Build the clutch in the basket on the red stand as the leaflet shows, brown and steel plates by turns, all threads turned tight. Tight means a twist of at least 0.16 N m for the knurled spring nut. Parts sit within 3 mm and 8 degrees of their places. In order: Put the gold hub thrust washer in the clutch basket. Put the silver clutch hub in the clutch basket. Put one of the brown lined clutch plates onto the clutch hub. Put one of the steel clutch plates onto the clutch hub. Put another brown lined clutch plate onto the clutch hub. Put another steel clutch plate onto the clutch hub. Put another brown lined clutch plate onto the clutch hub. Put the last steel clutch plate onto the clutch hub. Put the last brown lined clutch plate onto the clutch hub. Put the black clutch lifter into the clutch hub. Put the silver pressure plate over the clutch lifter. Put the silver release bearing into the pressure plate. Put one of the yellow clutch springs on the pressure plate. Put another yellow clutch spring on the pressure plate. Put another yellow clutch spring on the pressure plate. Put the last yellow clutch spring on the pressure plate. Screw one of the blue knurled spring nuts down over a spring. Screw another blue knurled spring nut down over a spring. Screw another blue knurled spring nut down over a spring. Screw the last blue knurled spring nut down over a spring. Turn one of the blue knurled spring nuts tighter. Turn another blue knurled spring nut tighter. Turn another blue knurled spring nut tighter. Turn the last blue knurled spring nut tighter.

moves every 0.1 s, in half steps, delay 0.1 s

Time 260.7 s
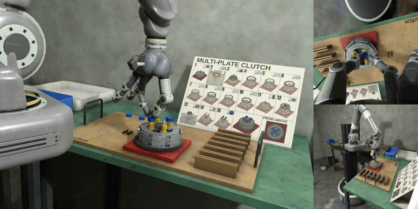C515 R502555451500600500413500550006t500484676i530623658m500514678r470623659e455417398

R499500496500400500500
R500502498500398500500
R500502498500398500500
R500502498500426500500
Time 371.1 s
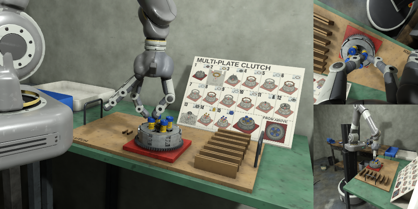C515 R502556450501600500400501506002t500487676i530622659m500511678r470625657e456417397

Rm500498500
Rt500514494i500500499m500478490r500496503
Rt500525486i500497502m500462476r500493506
R498506500500510502500t500533480i500494505m500452465r500493506
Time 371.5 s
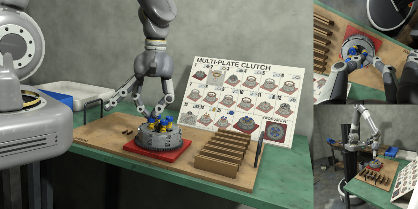C515 R502556450500600500400501506000t500488676i530620661m500510679r470623659e456417397

R498506502500546502500i500494505r500492506
R500506502500582500500i500495504r500492506
R501506504500600500500i500496503r500492506
R501506504500604500500i500496503r500492505
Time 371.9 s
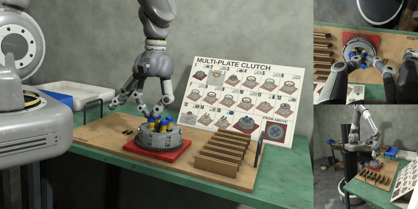C515 R502556451500600500411500546000t500488676i530612667m500510678r470614666e456417398

R502506502500606500500i500497502r500492505
R502506502500606500500r500492505
R504506501500606500500r500492505
R504506499500606500500i500499500r500492504
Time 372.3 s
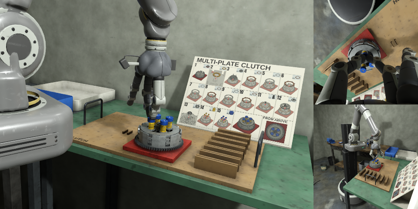C515 R502556451500600500470500595000t500488676i530608670m500510678r470604672e454418400

R504506499500606500500
R504506497500606500500i500497501
R504506497500606500500i500494503r500497501
R503506495500606500500i500493504r500497501
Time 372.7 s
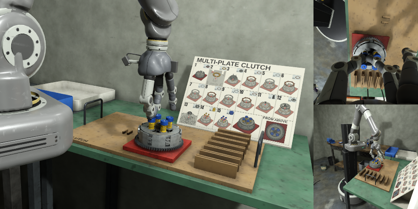C515 R503556452500600500547500588000t500488676i530606671m500510678r470597675e453418401

R503506495498604500500i500493504e487504518
R503506493498604500500
R501506494500606500500
R501506494500606500500
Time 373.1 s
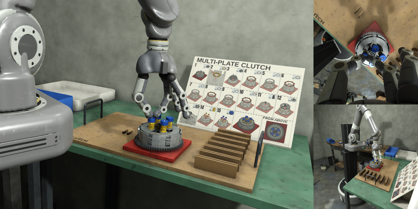C515 R503556451500600500596500528000t500488676i530599675m500510678r470595676e450418404

R501506494498606502500
R499506494498606502500
R499506494500606500500
R497506494500606500500
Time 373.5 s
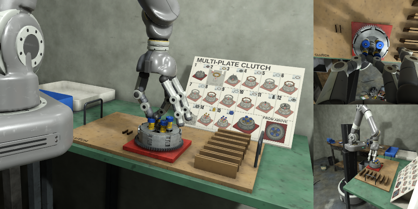C515 R503556450500600500583500444000t500488676i530598675m500510678r470595676e447419406

R497506496500606500500
R500506498500610500500
R497506496500612500500e476508528
R497506496500612500500
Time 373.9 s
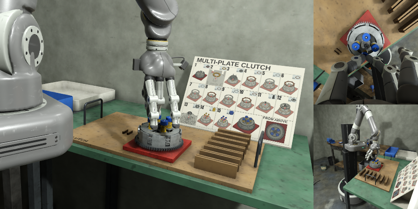C515 R502556450500600501517500401000t500488676i530598675m500510678r470595676e443419409

R498506498498606500500
R500506498498570500500
hold
R500506498500508500500
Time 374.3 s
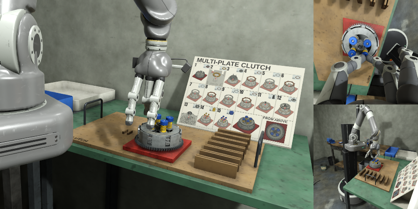C515 R502556450500600500469500405000t500488676i530598675m500510678r470595676e439420413

hold
Rt500532481i500499500
R500504498t500525486i500506497m500463476r500508496
R502502498t500509495i500516491m500485491r500517491
R502496498500500500500t500498500i500516490m500502499r500525485
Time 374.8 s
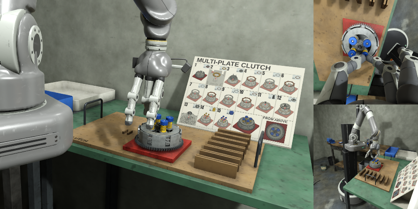C515 R502556450500600500469500405000t500488676i530598675m500510678r470596676e439420413

R504490497500492500500t500496500i500514490m500505500r500517489
R506490497500468500500t500496500r500515489
R510496496500444500500i500508493
R514500496500422500500t500499500i500507494m500501500
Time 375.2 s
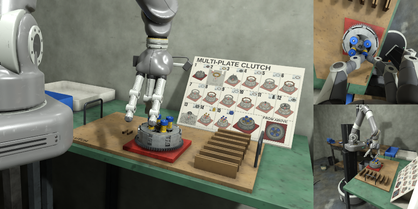C515 R503555449500600500480500402005t500485676i530612668m500513678r470619662e440420411

R517500495500408500500
R517500495500402500500
R517500495500400500500
R517500495498400500500
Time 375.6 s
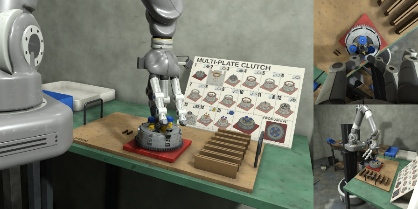C515 R506555449500600500545500411007t500484676i530613667m500514678r470624657e446419408

R515500494500400500500
R515500496500402500500
R517500495500404500500
R515500496500412500500
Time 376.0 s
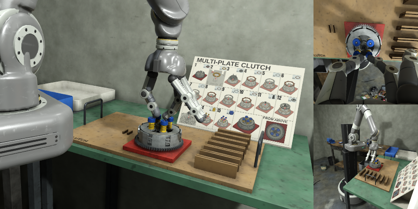C515 R510555447500600500597500476007t500484676i530613667m500514678r470624657e451419406

R512500496500432500500
R508502497500456500500
R504510497500478500500
R500514500
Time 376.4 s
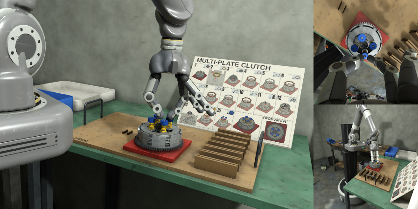C515 R513555447500600500598500521007t500484676i530613667m500514678r470624657e454419405

hold
hold
hold
Rt500501501i500512490m500498500
Rt500504500m500495500
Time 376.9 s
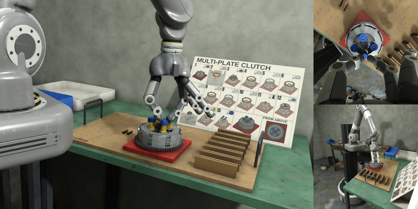C515 R512557447500600500598500522007t500484675i530613667m500514678r470624657e454419406

hold
Rt500505500m500501500
Rm500501500
Rt500505500
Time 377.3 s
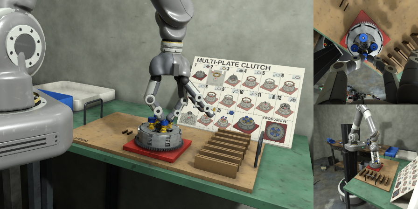C515 R512556447500600500598500522003t500486676i530623659m500512679r470624657e454419405

Rt500509496i500500499m500483493r500498501
Rt500521489i500497502m500465481r500495504
R502506500500504500500t500531481i500494505m500452467r500493506
R502506500500536500500t500531481i500493505m500452466r500492506
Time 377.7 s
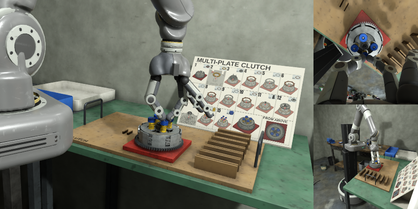C515 R512556447500600500598500521000t500489676i530616664m500511678r470620661e454419405

R502504498500580500500i500494504r500492506
R500506498500602498500i500496503r500492506
R499506496500608498500i500499500r500492505e479506522
R499506496500608500500i500501499r500492505
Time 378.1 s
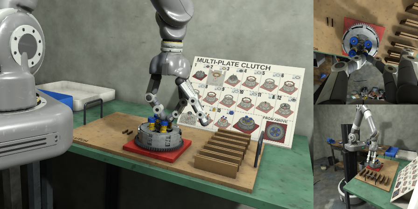C515 R512556446500600500593500464000t500489676i530607671m500511678r470612667e452420407

R499504496500608500500r500492505
R497504496500612500500i500495503r500492505
R498506498500614500500r500492505
R500506500500614498500
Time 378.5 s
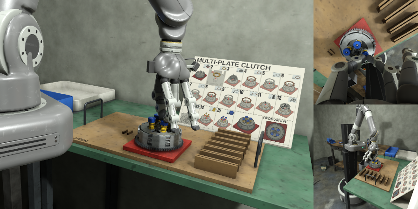C515 R511556445499600500538501407000t500489676i530606671m500511678r470602673e448420411

R502506502498616498500
R502504500498592500500
R502504500500544500500
R502506498500514498500
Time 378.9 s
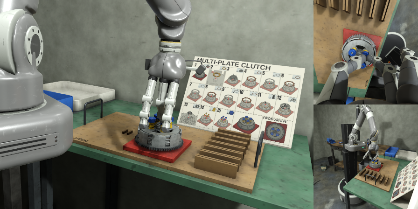C515 R511556446500600500469500405000t500489676i530603673m500511678r470598675e443422416

hold
hold
R502504498t500527483i500501499m500456470r500503498
Rt500511492i500510494m500477486r500512492
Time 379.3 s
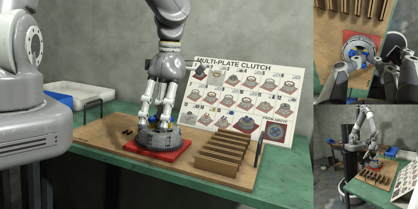C515 R511556446500600500469500405000t500489676i530603673m500511678r470598675e443422416

Rt500491499i500518488m500504498r500520487
R502500500t500484501i500518487m500515500r500516490
R502492500t500483501m500518501r500515489
R502478500i500508493m500515502r500510492
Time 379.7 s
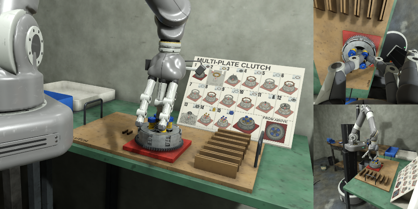C515 R511556446500600500468500405014t500480675i530619662m500517677r470616664e443422416

R500458500t500494501m500505501
R500440500t500499500
R500424500m500499500
R500416500t500501500
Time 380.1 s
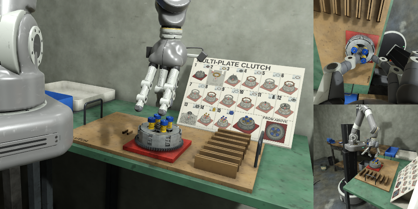C515 R511546446501600500467500406032t500471676i530624658m500526678r470625657e440419410

R500422500
R500434500
R500452500
R500470500
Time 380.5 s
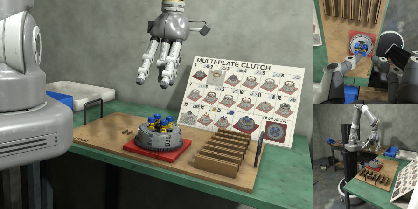C515 R512529446501600500467500406031t500472676i530624658m500526678r470625657e440415394

R500488500500500502500
R498498500
hold
R500500500
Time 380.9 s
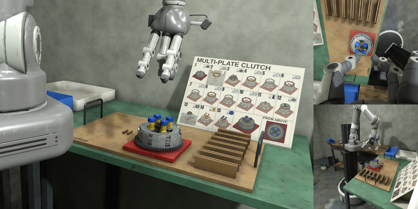C515 R511527446500600500467500406031t500472676i530624658m500526678r470625657e440414393

hold
hold
hold
hold
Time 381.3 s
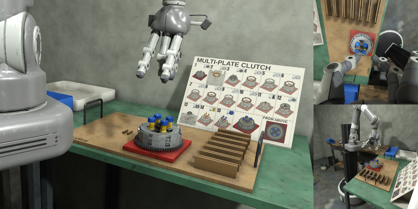C515 R511527446500600500467500406031t500472676i530624658m500526678r470625657e440414393

hold
hold
hold
hold
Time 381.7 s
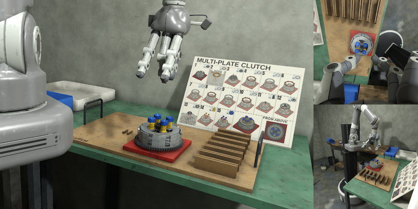C515 R511527446500600500467500406031t500472676i530624658m500526678r470625657e440414393

hold
hold
hold
hold
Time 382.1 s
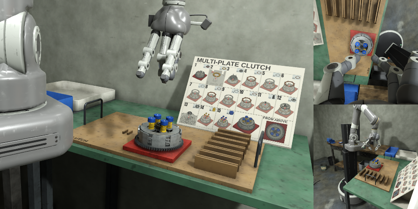C515 R511527446500600500467500406031t500472676i530624658m500526678r470625657e440414393

done
